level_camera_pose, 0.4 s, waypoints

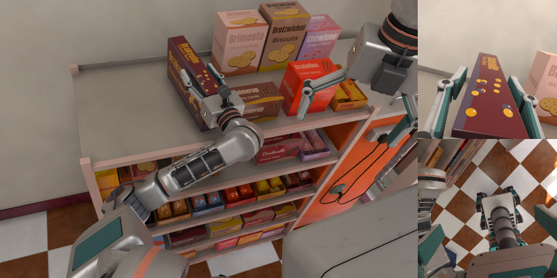R 281 403 379, 0 100 0, 95 0 -32, 144. L 35 601 738, -44 -2 90, 90 0 44, 70. Camera 998, 8 77 64, 99 -11 0
R570601345500600500595500468144 L509650435456498590590500544070

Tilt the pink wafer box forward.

L513650426456498590590500544070
